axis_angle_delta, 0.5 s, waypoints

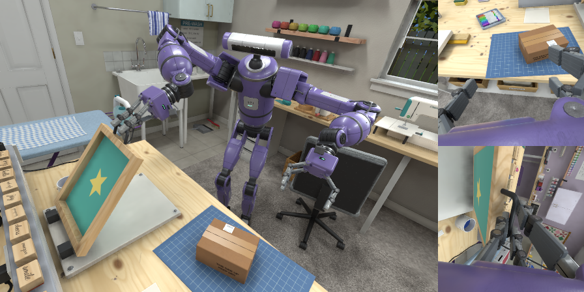R 844 -211 304, 83 -37 -42, 38 -18 91, 9. L 706 362 154, 80 -19 -57, -18 -98 7, 128. Camera 1321 286 627, -82 -30 -50, -39 92 9

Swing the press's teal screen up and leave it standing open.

right position: 7.9 -3.1 4.7; rotation: -0.45 -0.87 0.21 4.2; gripper: 0.0
left position: 0.1 0.0 -0.1; rotation: -0.38 0.89 -0.26 0.1
